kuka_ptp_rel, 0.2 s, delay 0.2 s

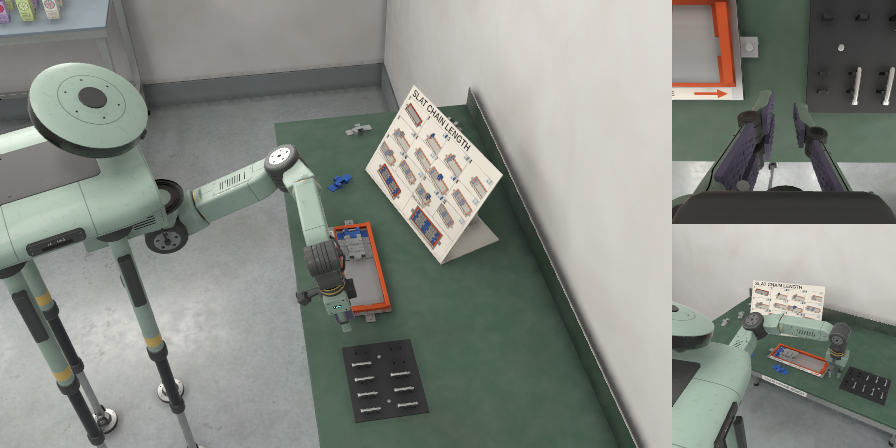R joints 10 113 81 94 79 97 93, 524 -454 950, 20 -6 -98, -31 -95 -1, 20. Torso joints 573. Base. Camera 70 -1339 2349, 30 61 -73, 90 -44 -1

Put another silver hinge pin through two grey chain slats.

PTP_REL {A1 4.23, A2 -0.84, A3 2.53, A4 -2.61, A5 1.99, A6 -0.90, A7 -1.15}
